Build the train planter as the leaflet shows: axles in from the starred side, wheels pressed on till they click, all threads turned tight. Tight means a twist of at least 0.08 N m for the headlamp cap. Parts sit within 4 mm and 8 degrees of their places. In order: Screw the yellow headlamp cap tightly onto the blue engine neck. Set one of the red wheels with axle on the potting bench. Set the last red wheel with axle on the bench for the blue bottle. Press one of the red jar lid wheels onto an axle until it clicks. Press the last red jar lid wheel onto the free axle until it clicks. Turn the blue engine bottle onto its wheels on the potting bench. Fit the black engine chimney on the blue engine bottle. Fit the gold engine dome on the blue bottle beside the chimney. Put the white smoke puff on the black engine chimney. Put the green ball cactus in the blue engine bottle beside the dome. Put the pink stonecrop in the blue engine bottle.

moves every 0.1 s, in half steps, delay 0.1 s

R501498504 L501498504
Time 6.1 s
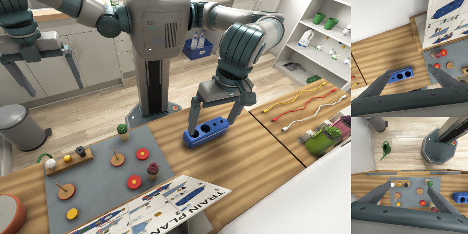C550 R410601359500600500594500535128e350527419 L535608334500600500406500465128e578559406

B499497504
B495489514
R500498502 B491477528
B486466541
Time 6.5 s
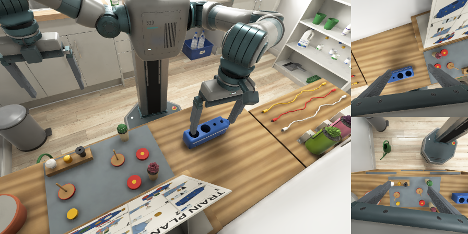C550 R412601357500600500593500537128e349527417 L537608336500600500407500463128e577559408

L494496503 B483456553
B480448563
B479441571
B478438575
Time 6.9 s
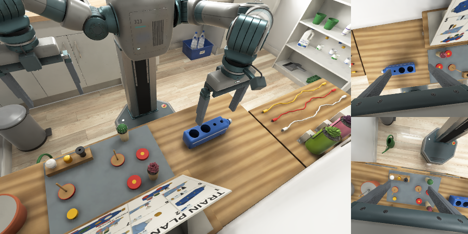C550 R414601348500600500586500552128e344527398 L541608348500600500414500448128e571559423

B478437577
B478438575
B479441571
B480447564
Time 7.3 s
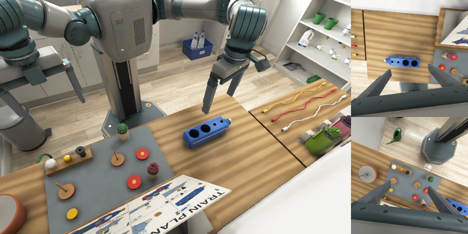C550 R421601336500600500572500569128e342527370 L544608363500600500428500431128e557560444

B483456555
B486465543
B490476530
B495487516
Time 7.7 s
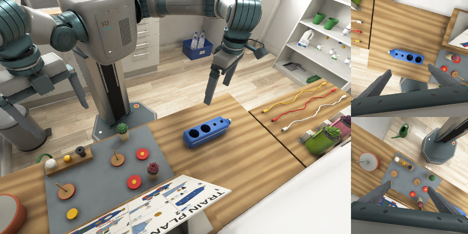C550 R427601329500600500561500579128e344527349 L545608374500600500439500421128e544560457

hold
hold
hold
hold
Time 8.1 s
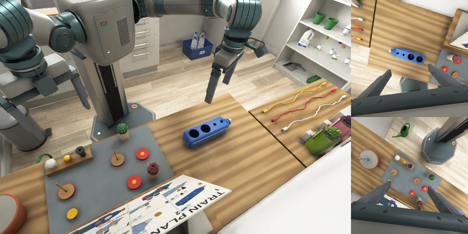C550 R428601328500600500560500580128e345527345 L546608376500600500440500420128e542560459

hold
hold
hold
hold
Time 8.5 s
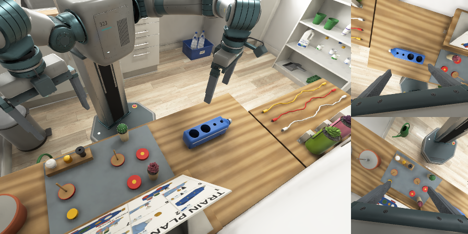C550 R428602328500600500560500580128e344527345 L545608376500600500440500420128e542559459

hold
R500498500
R501500496498500498500
R504502489495498495500
